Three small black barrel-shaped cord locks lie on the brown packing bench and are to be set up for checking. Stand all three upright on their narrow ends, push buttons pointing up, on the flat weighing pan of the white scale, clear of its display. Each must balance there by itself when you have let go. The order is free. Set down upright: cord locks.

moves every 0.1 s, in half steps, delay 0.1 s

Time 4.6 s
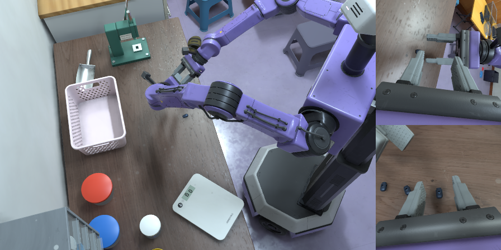C562 R472819473431560460450500586050e582749518 L472802463520563575578444527051e514712384

L515550469513554535500
L515548471514554536500
L514544473517554534500
L513540477521552533500
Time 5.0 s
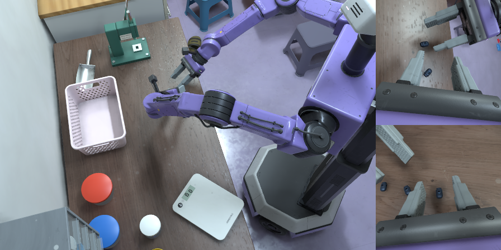C562 R472819473431560460450500586050e582749518 L475810457531563571592462494051e511719382

L512534481524552532500e487546496
L511530484526552531500
L510524488525548528500
L506518493522542523500
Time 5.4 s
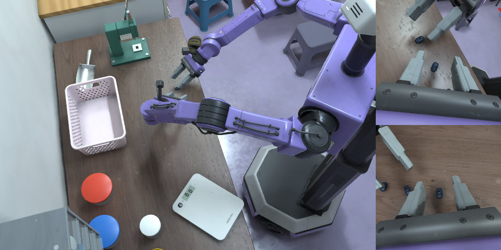C562 R472819473431560460450500586050e582749518 L477816454541560569590484460051e508728381

L504512495518534518500
L502508499515526513500
L502506499508514509500
L502502501505506504500
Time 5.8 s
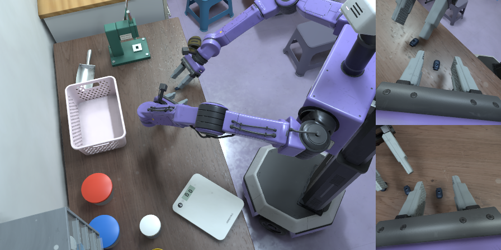C562 R472819473431560460450500586050e582749518 L478819453548557566581498442051e507734382

hold
L500500500500500500500
hold
R500500500500500500488 L500500500500500500487
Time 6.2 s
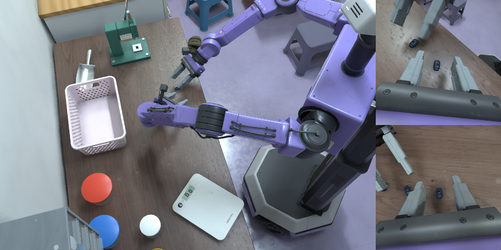C562 R472819473431560460450500586050e582749518 L478819453549557566581500441051e507735382

R501506498500502500500 L501504502
R497514495501502498478 L505514504500502500491
R497524491501504498500 L507524504
R494530492 L507530506498504501500
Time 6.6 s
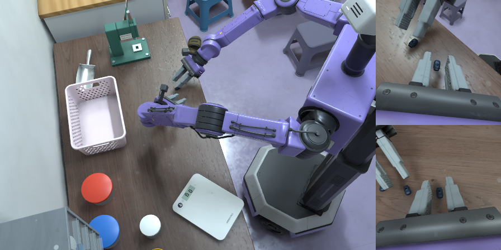C562 R472820472431561460450500587028e582749518 L478820454549557566580500440028e507736382

R496532493500504500500 L505530506
R495528494 L505526506
R497522495 L503520503
R497514497 L503512503
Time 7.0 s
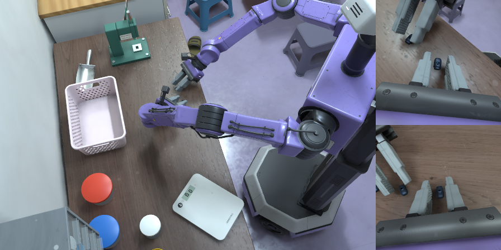C562 R471826471431561462452500588028e580752515 L479825454550558565579500439028e507740384

L502506501
hold
L500502500
R500500500500500500482 L500500500500500500481
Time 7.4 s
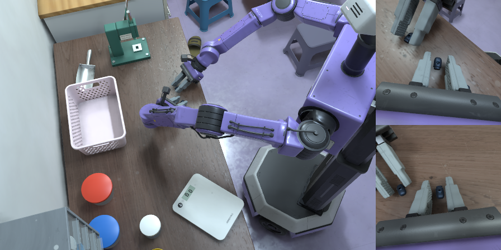C562 R471827471431561462452500588028e580754514 L479827455550558565579500439028e507741384

hold
hold
L500500500
hold
R502500501500500500495
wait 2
R500500500
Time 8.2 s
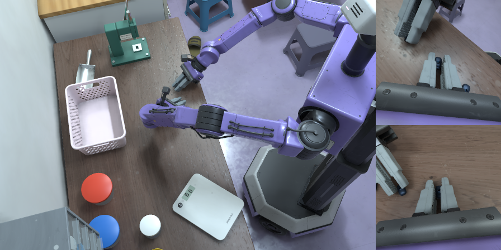C562 R471827471431561462452500588014e580754514 L479827455550558565579500439014e507742384

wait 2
R502490499500496500500 L501490498498498499500
R507478496500490500500 L501478496493496502500
R520472489500478500500e515506521 L502468486482492505500
R535474481500464500500 L506464473469488507500
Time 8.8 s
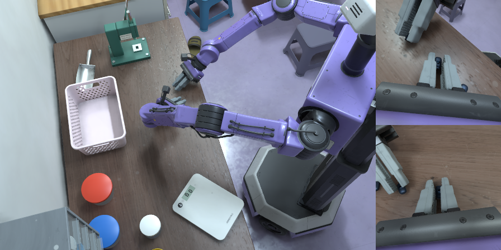C562 R472825470432561460449500586014e581754515 L479825454548560564580499441014e507739384

R544484478499454502500 L512464452455484512500
R549496475498450501500 L515466429446480513500
R542510477498456501500 L517470407442476514500
R534518483498464499500 L521472389440476513500e567382535
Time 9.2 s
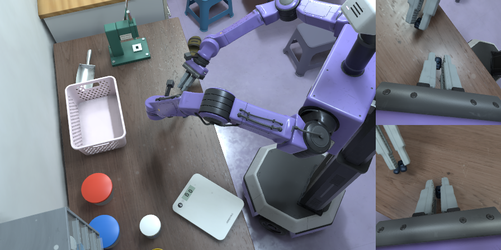C562 R479823467445561443428500570014e585759519 L481819445538578551587490451014e511721385

R520522487500476500500 L524476370437476515500
R512520493 L526478356437476515500
R505514497 L529482346440476513500
L531486340442478512500
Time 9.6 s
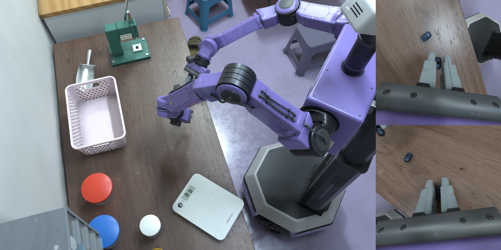C562 R483826465453561436420500559014e585764518 L485815423524594524594484470014e523701390

L532490338444478513500
L530492336447480511500
L532494336448480512500
R500500500 L532498338451482510500
